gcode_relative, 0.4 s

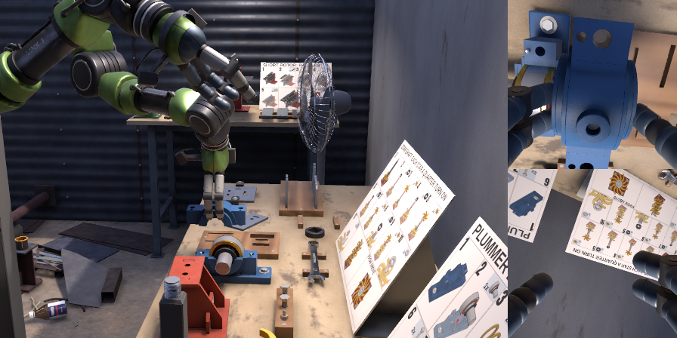R 516 -271 1231, 68 22 -70, -49 85 -21, 60, tips 0 -39 146, 12 39 147, -12 38 147. L 440 52 940, 0 2 -100, -2 100 2, 52, tips 0 36 145, 12 -34 147, -12 -34 146. Base. Camera 599 -1113 1350, -6 96 -27, 100 7 0

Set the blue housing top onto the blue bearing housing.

T1 G91 G1 X0.1 Y-0.4 Z-0.2 A0.0 B0.0 C0.0 S60.8
T2 G91 G1 X21.0 Y-50.7 Z-3.3 A4.5 B0.0 C0.0 S37.4
